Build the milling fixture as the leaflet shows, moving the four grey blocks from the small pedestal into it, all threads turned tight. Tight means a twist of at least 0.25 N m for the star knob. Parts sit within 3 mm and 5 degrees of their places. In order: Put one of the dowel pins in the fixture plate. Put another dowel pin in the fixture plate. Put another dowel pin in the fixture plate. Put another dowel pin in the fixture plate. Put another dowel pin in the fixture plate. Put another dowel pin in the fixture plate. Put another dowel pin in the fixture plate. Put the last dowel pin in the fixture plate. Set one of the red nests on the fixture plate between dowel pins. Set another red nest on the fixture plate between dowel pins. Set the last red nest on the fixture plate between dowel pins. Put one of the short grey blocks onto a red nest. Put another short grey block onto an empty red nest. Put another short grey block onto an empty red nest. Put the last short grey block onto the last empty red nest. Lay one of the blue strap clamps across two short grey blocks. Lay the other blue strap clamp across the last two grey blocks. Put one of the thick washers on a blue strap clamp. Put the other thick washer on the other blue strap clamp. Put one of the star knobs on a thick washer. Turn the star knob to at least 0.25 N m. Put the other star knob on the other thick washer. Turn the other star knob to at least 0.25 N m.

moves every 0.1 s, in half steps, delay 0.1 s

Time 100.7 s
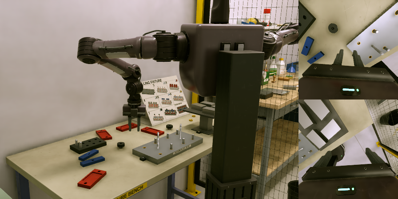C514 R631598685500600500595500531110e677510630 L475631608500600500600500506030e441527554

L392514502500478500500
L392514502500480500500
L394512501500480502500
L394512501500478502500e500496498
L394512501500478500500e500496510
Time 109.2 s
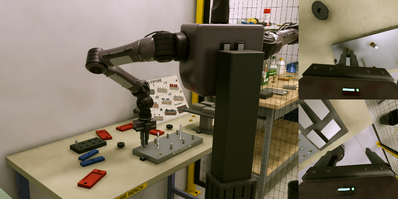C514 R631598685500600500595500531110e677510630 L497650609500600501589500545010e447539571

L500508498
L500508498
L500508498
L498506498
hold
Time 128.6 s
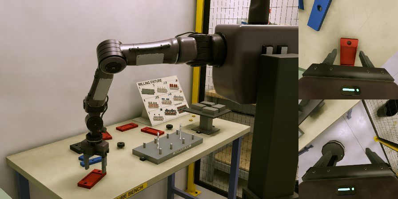C514 R660598657500600500595500531110e706510603 L446653545500600501593500463072e471526502

L503522495
L503524495
L502520498
L502514500
L502510500500500500500
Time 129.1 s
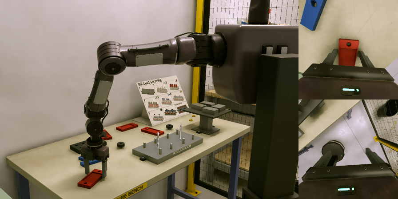C514 R660598657500600500595500531110e706510603 L446659545500600500593500464072e470528506

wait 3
L502498500500500500460
L502498500500500500460
L502498498500500500460
L502498498
hold
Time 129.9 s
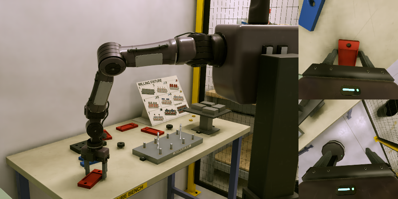C514 R660598657500600500595500531110e706510603 L446659545500600500593500464059e470529507

L502498498500500500460
L502498498500500500490
L502498498500500500490
L502498498500500500490
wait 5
L502482500
L502462500
L502442500
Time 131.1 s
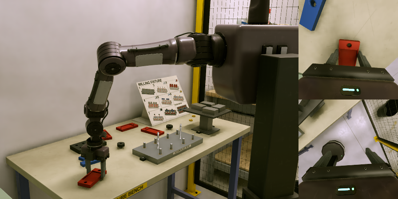C514 R660598657500600500595500531110e706510603 L446656545501600500593499464059e470527504

L504424499
L507414505500496500500
L517414515500490500500
L538438538500478500500
L558464560498466500500
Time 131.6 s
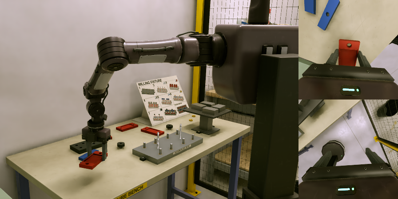C514 R660598657500600500595500531110e706510603 L452635551500600500597500476059e473523492

L567484575498460500500
L571496576500458500500
L571500574500458500500
L572500570500458500500
L570502570500458500500
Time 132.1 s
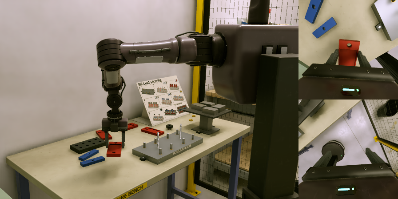C514 R660598657500600500595500531110e706510603 L471635571500600500599500516059e470525507

L571502574502458500500
L571502574500458500500e498510586
L571502574500458500500
L569500575500456500500
L570502570500458498500
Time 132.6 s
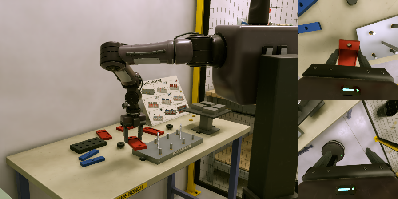C514 R660598658500600500595500531110e706510602 L488636590500600500587500550059e470529529

L563506564500462500500
L552514551500468500500
L538518540502476500500
L525520526502484500500
L515516514500490500500
